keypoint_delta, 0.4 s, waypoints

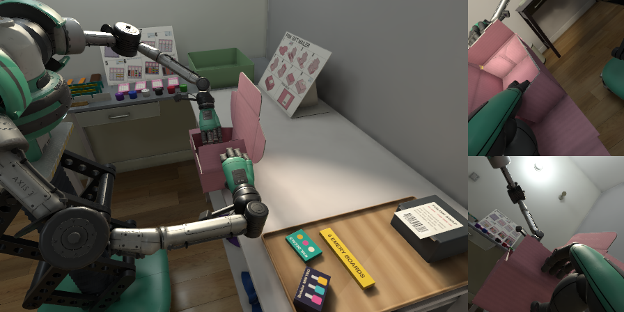R -34 485 598, -17 60 78, -15 -80 58, 49, tips 14 14 125, 21 76 125, 4 81 125, -12 80 121, -27 82 109. L -119 569 859, 2 100 -2, -16 3 99, 96, tips 15 37 105, 22 -131 107, 3 -130 108, -13 -131 104, -30 -122 87. Base. Camera 1346, -2 59 81, 100 3 0

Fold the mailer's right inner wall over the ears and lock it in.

R499483542519529456511542483t500500500i500504500m500499500r500500500l500500500 L500517501493499502492503502t500495504i500501500m501507504r500499500l501500499 B500500500
